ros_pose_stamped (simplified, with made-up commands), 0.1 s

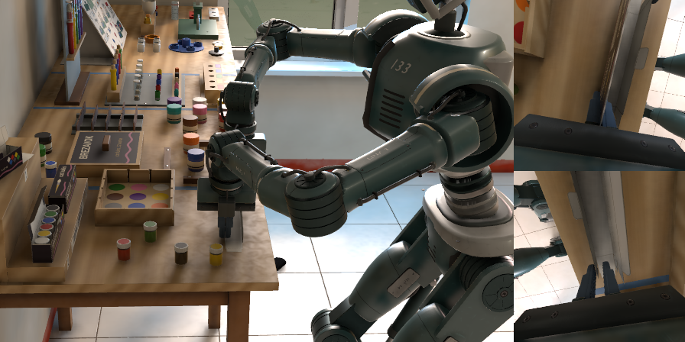R 396 -139 33, 0 1 -100, 100 -2 0, 14. L 433 27 16, -1 -28 -96, -100 4 0, 0. Base. Camera 536 1478 780, -10 -91 -40, -99 9 4
right_pose: {position: {x: 0.3962, y: -0.1391, z: 0.0334}, orientation: {x: -0.714, y: -0.700, z: -0.007, w: 0.004}}
right_gripper: {position: 0.0140}
left_pose: {position: {x: 0.4335, y: 0.0267, z: 0.0164}, orientation: {x: 0.685, y: -0.715, z: 0.098, w: 0.100}}
left_gripper: {position: 0.0003}
base: {forward: 0.0000, left: 0.0000, turn_left: 0.000}

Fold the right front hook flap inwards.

right_pose: {position: {x: 0.3960, y: -0.1426, z: 0.0334}, orientation: {x: -0.714, y: -0.700, z: -0.004, w: 0.001}}
left_pose: {position: {x: 0.4338, y: 0.0266, z: 0.0162}, orientation: {x: 0.685, y: -0.715, z: 0.098, w: 0.100}}
left_gripper: {position: 0.0000}
